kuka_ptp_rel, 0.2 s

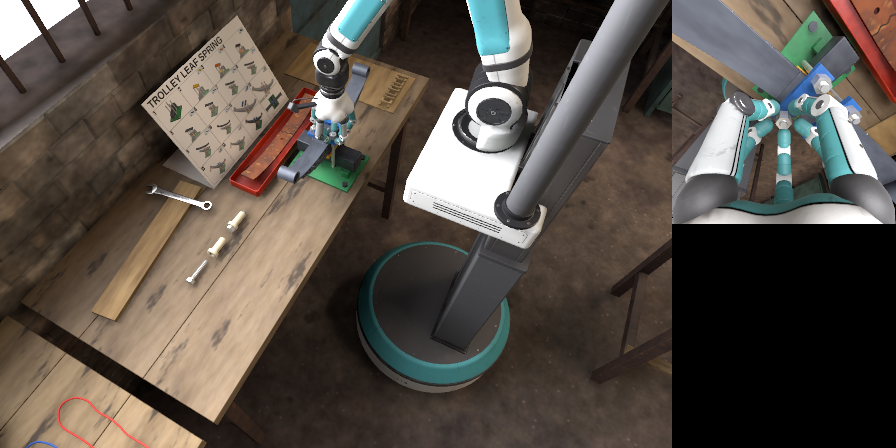R joints -6 16 135 0 29 110, 424 38 1019, 0 0 -100, -24 -97 0, 28, tips 0 -22 146, 21 -7 146, 12 17 146, -13 18 146, -21 -7 146. Torso joints 811. Base. Camera 33 795 1923, 24 -47 -85, -89 -45 0

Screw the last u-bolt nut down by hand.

PTP_REL {A1 0.26, A2 -0.02, A3 -0.04, A4 0.75, A5 0.16, A6 -23.77}
GRIP(29.4)
SET_thumb({thumb_x 0.0, thumb_y -0.7, thumb_z 1.0})
SET_little({little_x 0.4, little_y 0.1, little_z 1.0})
